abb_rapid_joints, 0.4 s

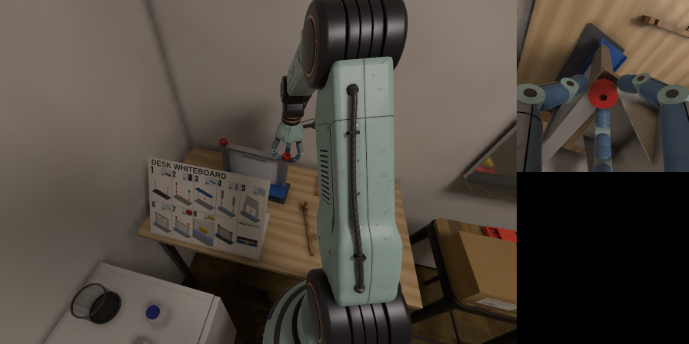R joints 37 29 101 4 46 -165, 400 -305 232, 0 0 -100, -58 81 0, 36, tips 0 -26 146, 22 13 147, -23 13 147. Torso joints 315. Base. Camera 28 158 805, 50 -44 -75, -66 -75 0
MoveAbsJ [37.1,29.5,100.7,3.9,46.4,-165.4], vmax, fine, tool0;
g_MoveTo 36.1;
Set_thumb [0.0,-26.1,146.4];
Set_index [22.5,13.4,146.5];
Set_middle [-22.6,12.6,146.6];
Set_torso [314.7];
Set_base [0.0,0.0,0.0];

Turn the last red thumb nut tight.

MoveAbsJ [37.1,29.5,100.7,3.9,46.4,-164.4], vmax, fine, tool0;
g_MoveTo 13.0;
Set_thumb [0.0,-21.1,146.4];
Set_index [16.1,8.6,146.7];
Set_middle [-14.6,8.4,146.8];
Set_base [0.0,0.1,0.0];
